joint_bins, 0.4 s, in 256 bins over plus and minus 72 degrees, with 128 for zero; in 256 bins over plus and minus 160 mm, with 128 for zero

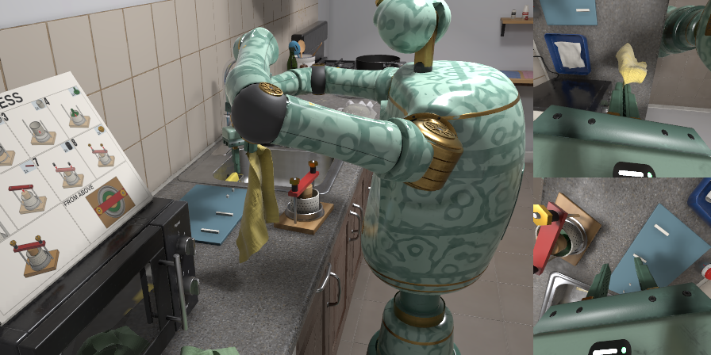R joints 91 38 -87 95 125 -112 -35, 485 -188 185, 0 0 -100, 78 62 0, 42. L joints 116 31 -86 110 147 -117 12, 395 93 349, 11 -3 -99, -94 31 -11, 2. Torso joints 430. Base. Camera 128 1126 726, 20 -90 -39, -98 -21 -4

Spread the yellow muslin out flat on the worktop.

128 128 128 128 128 128 128 98 132 116 128 117 129 128 130 0 128 128 128 128
